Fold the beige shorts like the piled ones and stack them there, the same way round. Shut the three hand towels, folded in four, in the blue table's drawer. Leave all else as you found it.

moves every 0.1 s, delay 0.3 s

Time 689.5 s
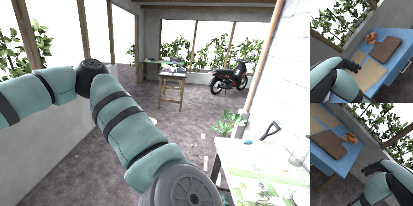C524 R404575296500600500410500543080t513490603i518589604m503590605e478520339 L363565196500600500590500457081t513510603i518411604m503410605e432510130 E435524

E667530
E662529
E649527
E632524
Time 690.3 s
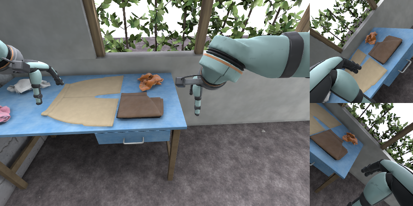C539 R544569335500600500522500597080t513490603i518589604m503590605e602514272 L437559352500600500477500403081t513510603i518411604m503410605e387504271 E512538

hold
hold
hold
hold
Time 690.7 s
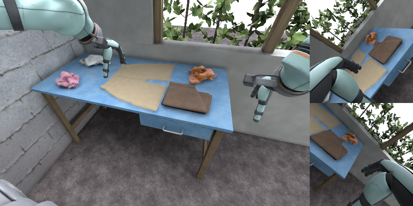C541 R567568322500600500544500590080t513490603i518589604m503590605e609513248 L467558363500600500456500410081t513510603i518411604m503410605e400504295 E525540

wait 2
E491511
E468536
E439567
E419590
E415594
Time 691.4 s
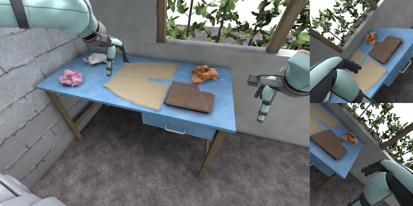C543 R565567323500600500543500590080t513490603i518589604m503590605e609513249 L465558363500600500457500410081t513510603i518411604m503410605e399503294 E525541

E432576
hold
hold
hold
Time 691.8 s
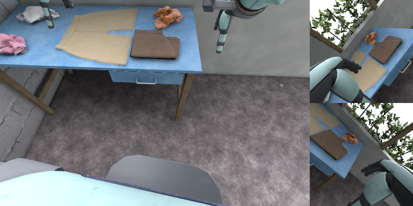C564 R532561347500600500511500599080t513490603i518589604m503590605e596506291 L423552352500600500489500401081t513510603i518411604m503410605e384497265 E506562

hold
hold
hold
hold
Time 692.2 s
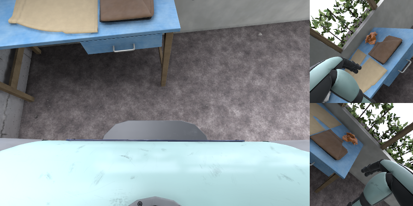C570 R521560352500600500502500600080t513490603i518589604m503590605e591505302 L413550346500600500498500400081t513510603i518411604m503410605e381496256 E500569

R501500499 L501499499
R501503499e499503501 L501503499e502502502
R501509499e499508502 L501508499e502507502
R501514499e499515503 L501514499e501514502
R501518500e500518504 L501519500e500519502
R501523500499500500500e500521505 L501522500499500500500e500521503
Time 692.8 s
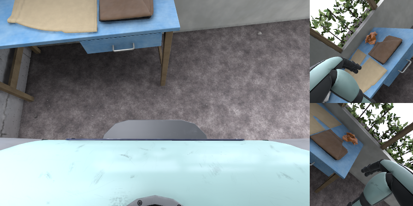C570 R521560351500600500502500600080t513490603i518589604m503590605e591506302 L413551346500600500498500400081t513510603i518411604m503410605e382496256 E500569

R501524499e500522506 L500523499e499522503
R501520499e500521505 L501520499e497523502
R501517499e501520505 L501517499e497523502
R501518498e501520505 L501518498e497524502
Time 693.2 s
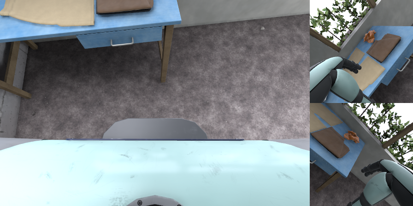C572 R521562349500600499502501600080t513490603i518589604m503590605e591506301 L413552343500600499498499400081t513510603i518411604m503410605e381496254 E500569

R501519499e501521506 L501519498e496526503
R501520499e500522506 L500519499e496526503
R500518499e501521506 L500518499e496526503
R501518499e501521507 L501518499e495527503
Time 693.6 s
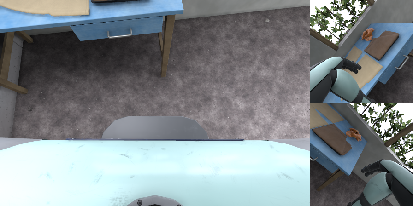C574 R521561345500600499502501600080t513490603i518589604m503590605e591505299 L412552339500600499498499400081t513510603i518411604m503410605e379498251 E500569

R501517499e501520506 L501517498e496526503
R501518499e501521507 L501518498e496527503
R501520499e501523508 L501519498e496528504
R501520499e501523508 L501519498e497525503
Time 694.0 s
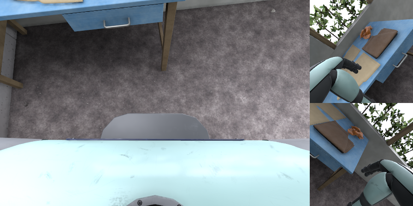C576 R521560340500600499502501600080t513490603i518589604m503590605e592504297 L412551335500600499498499400081t513510603i518411604m503410605e377500246 E500569

R501517499e501521507 L500517498e500520502
R501515499e500519506 L500516498e503516500
R501517498e500521507 L501516497e505515500
R501516498e501522508 L501516497e507514499
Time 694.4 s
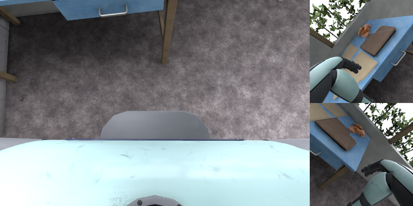C579 R520559335500600499502501600080t513490603i518589604m503590605e593503294 L412549330500600499498499400081t513510603i518411604m503410605e375500241 E500569

R501515498e501521507 L500515498e508513498
R501512498e501520506 L500512497e509514497
R500507498501500500500e501516505 L501507497e508512496
R500502497e499508503 L501501497501500500500
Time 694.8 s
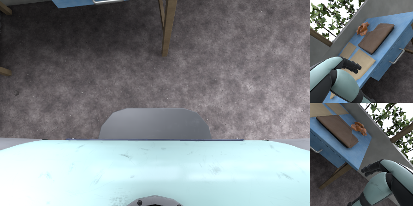C582 R520556329500600499502501600080t513490603i518589604m503590605e593501291 L412546323500600499498499400081t513510603i518411604m503410605e378495234 E500569

R501498497 L500497497
hold
hold
hold
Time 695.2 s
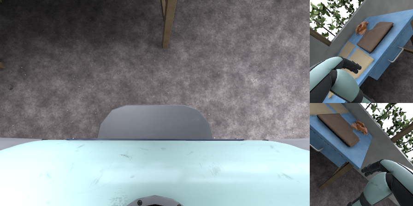C584 R520551324500600500501500600080t513490603i518589604m503590605e594497287 L412541318500600500498500400081t513510603i518411604m503410605e381490226 E500569

hold
E511499
R500499499 E537495
E571490
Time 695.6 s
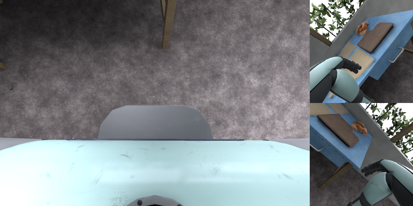C584 R520551324500600500502500600080t513490603i518589604m503590605e594498288 L412542319500600500498500400081t513510603i518411604m503410605e381491228 E500569

E599486
E614484
E610484
E589487
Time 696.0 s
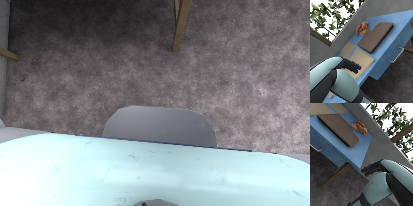C581 R535551318500600500520500598080t513490603i518589604m503590605e601498269 L428542332500600500480500402081t513510603i518411604m503410605e381491248 E511567

E555492
hold
hold
hold
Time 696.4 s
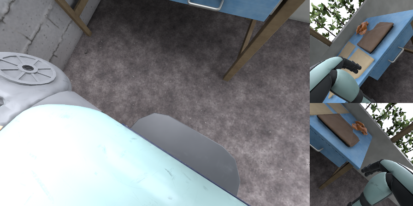C572 R566552292500600500560500580080t513490603i518589604m503590605e605499220 L475543351500600500440500420081t513510603i518411604m503410605e397492295 E537563

hold
hold
hold
E498499
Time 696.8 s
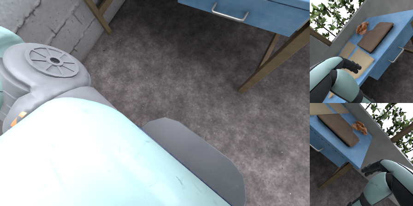C571 R569553288500600500564500577080t513490603i518589604m503590605e604499214 L482543352500600500436500423081t513510603i518411604m503410605e400492301 E540563

E483490
E455475
E421456
E391440
E373430
E370428
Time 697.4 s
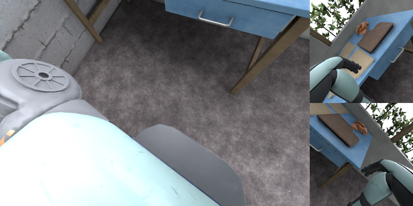C569 R560553297500600500551500586080t513490603i518589604m503590605e606500229 L463544346500600500449500414081t513510603i518411604m503410605e391493283 E531558

E383435
E410450
E446470
hold
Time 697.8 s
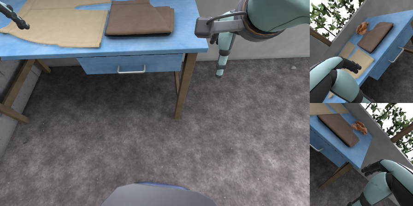C556 R519557314500600500500500600080t513490603i518589604m503590605e593504279 L411548308500600500499500400081t513510603i518411604m503410605e381496216 E499540

hold
hold
hold
hold
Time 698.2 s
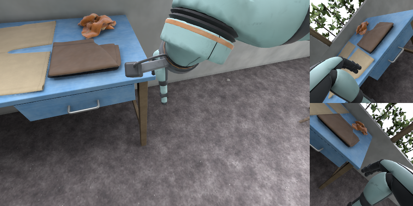C549 R503559315500600500483500598080t513490603i518589604m503590605e582506294 L398550290500600500517500402081t513510603i518411604m503410605e385499194 E489535

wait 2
B502503502
B506510504
B510517507
B514523510
B518529512
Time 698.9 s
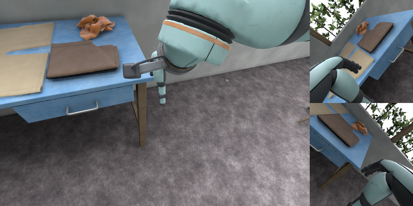C549 R503559315500600500482500598080t513490603i518589604m503590605e580506295 L398549289500600500518500402081t513510603i518411604m503410605e383499195 E489534

B522535515
B525541518
B527546520
B529550521
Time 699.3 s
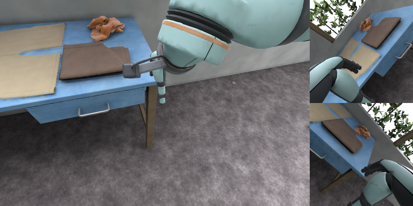C549 R503559316500600500482500598080t513490603i518589604m503590605e579506296 L398550290500600500518500402081t513510603i518411604m503410605e382499195 E489534

B532554523
B534556524
B535558525
B535560525
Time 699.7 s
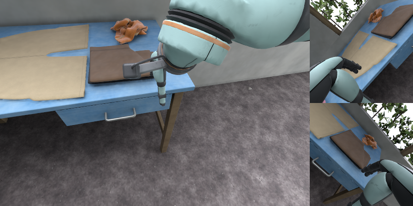C549 R503559315500600500482500598080t513490603i518589604m503590605e577506296 L398550289500600500518500402081t513510603i518411604m503410605e381499194 E489534

B535560525
B535559526
B534558525
B533556524
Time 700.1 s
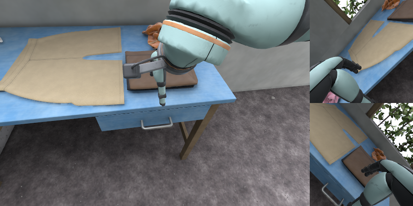C549 R503559315500600500482500598080t513490603i518589604m503590605e578506296 L398550289500600500518500402081t513510603i518411604m503410605e381498194 E489534

B532554523
B530550521
B527545519
B524540517
